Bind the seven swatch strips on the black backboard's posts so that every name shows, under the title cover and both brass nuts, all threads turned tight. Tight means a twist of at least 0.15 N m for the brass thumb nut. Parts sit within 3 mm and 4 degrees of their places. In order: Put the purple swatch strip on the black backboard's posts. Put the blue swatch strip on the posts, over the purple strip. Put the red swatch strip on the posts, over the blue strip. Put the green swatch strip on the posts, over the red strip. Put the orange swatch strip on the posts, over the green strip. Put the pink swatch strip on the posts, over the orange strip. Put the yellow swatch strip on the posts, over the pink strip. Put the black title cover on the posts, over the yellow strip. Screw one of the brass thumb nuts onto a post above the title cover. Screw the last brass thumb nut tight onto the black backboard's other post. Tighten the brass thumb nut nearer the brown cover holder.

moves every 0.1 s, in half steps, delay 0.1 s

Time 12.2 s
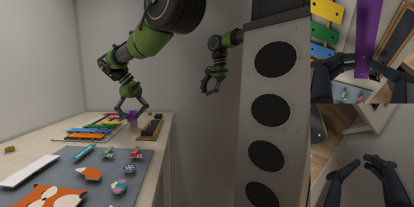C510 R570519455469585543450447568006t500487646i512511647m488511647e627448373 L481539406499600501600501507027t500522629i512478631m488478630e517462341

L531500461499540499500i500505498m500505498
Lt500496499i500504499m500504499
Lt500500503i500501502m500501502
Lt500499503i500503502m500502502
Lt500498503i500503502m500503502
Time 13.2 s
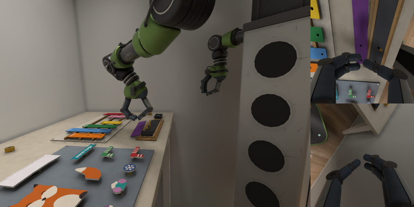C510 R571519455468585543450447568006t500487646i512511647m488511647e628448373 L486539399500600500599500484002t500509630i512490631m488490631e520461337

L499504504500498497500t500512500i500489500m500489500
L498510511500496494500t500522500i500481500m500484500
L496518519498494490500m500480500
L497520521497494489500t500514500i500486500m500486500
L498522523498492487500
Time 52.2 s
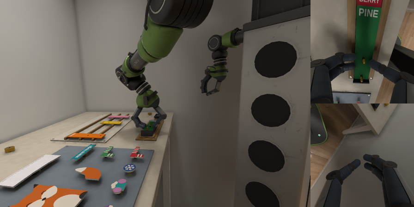C510 R571519455468585543450447568006t500487646i512511647m488511647e628448373 L497549401501600500599499484027t500522629i512478631m488478631e518461334

hold
hold
Lt500496498i500503499m500503499
Lt500500501i500501500m500501500
Lt500502500i500498500m500499500
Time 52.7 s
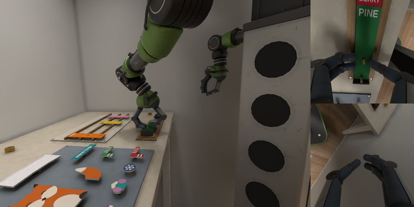C510 R571519455468585543450447568006t500487646i512511647m488511647e628448373 L497549401501600500599499484027t500522629i512478631m488478631e518461335

Lt500503500i500497500m500497500
Lt500505500i500495500m500495500
Lt500507500i500493500m500493500
Lm500494500
hold
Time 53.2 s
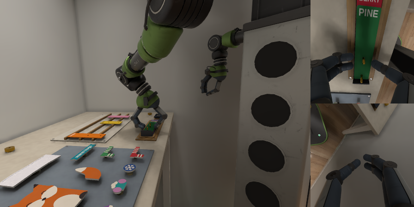C510 R571519455468585543450447568006t500487646i512511647m488511647e627448373 L497549401501600500599499484039t500529629i512473631m488473631e518461334

L500500500
hold
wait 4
L500490500
L500472500
L493454496500492500500
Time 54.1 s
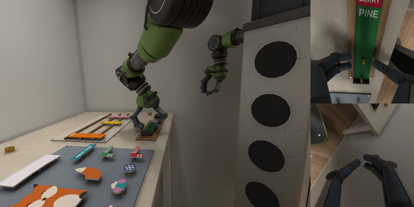C510 R571519455468585543450447568006t500487646i512511647m488511647e628448373 L497549401501600500599499484044t500531629i512470631m488470631e518461334

L480444495500480500500
L459450489500462500500
L434468483499440501500
L417486478499424501500
L406498478499414501500
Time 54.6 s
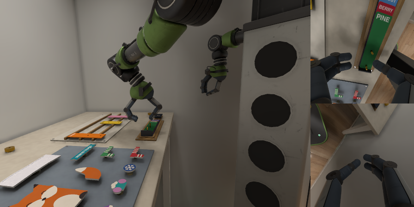C510 R571519455468585543450447568006t500487646i512511647m488511647e627448373 L490540399501600500600499506044t500531629i512470631m488470631e522460333

L401502477499412501500
L400502476499410501500
L401502474499410501500
L401502474499410501500
L401502474500410503500
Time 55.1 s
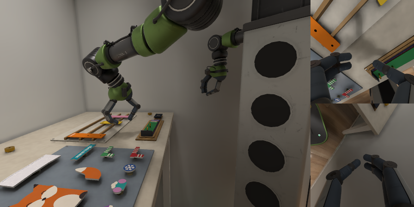C510 R570519455468585543450447568006t500487646i512511647m488511647e627448373 L471540395501600500578499563044t500531629i512470631m488470631e526460338

L400502476500410503500
L400508476500414503500
L398520474499420501500
L411526478499436501500
L431528483499460501500
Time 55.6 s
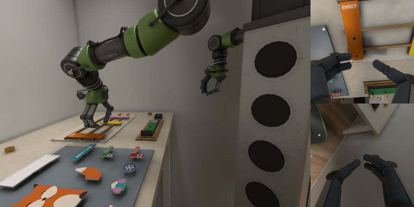C510 R571519455468585543450447568006t500487646i512511647m488511647e627448373 L449543390501600500525500597044t500531629i512470631m488470631e521461345

L459524489499480501500
L476518494
L487512496501496501500
hold
hold
